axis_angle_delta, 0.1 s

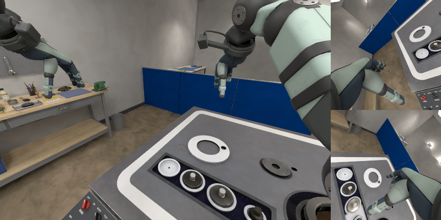R 569 -44 523, -2 2 -100, 100 5 -2, 60, tips 13 -11 103, 13 88 104, 5 37 63, -8 34 56. L 433 359 537, 0 0 -100, -100 0 0, 81, tips 13 10 103, 18 -89 104, 3 -89 105, -11 -90 102. Base. Camera 144 22 641, 88 20 -42, 22 -97 0

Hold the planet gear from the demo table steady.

right position: 0.9 0.9 -2.2; rotation: 0.58 0.28 0.76 3.9; thumb: 0.0 0.0 0.0; index: 0.1 0.1 0.0; middle: 0.0 0.0 0.1; ring: 0.0 0.0 0.0
left rotation: 0.64 -0.76 0.09 0.1
base: 0.0 0.0 0.0
